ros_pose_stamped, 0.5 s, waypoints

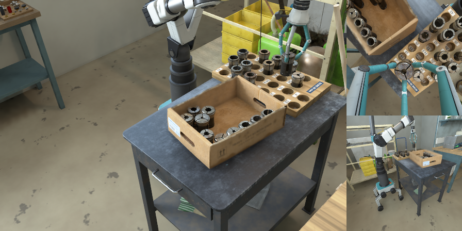R 656 3 995, -2 -16 -99, -28 95 -15, 48, tips 0 -32 198, 27 16 199, -24 15 198. Base. Camera 1325 -1201 1771, -60 50 -62, 68 73 -8
pose: {position: {x: 0.6564, y: 0.0026, z: 0.9954}, orientation: {x: 0.142, y: -0.987, z: 0.077, w: 0.019}}
gripper: {position: 0.0477}
thumb: {thumb_x: 0.0000, thumb_y: -0.0316, thumb_z: 0.1984}
index: {index_x: 0.0268, index_y: 0.0155, index_z: 0.1987}
middle: {middle_x: -0.0242, middle_y: 0.0146, middle_z: 0.1985}
base: {forward: 0.0000, left: 0.0000, turn_left: 0.000}

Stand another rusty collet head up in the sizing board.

pose: {position: {x: 0.6599, y: 0.0296, z: 0.9794}, orientation: {x: 0.142, y: -0.987, z: 0.075, w: 0.017}}
gripper: {position: 0.0333}
thumb: {thumb_x: 0.0000, thumb_y: -0.0132, thumb_z: 0.1937}
index: {index_x: 0.0038, index_y: -0.0025, index_z: 0.1907}
middle: {middle_x: -0.0016, middle_y: 0.0006, middle_z: 0.1905}
base: {forward: 0.0001, left: 0.0000, turn_left: 0.000}
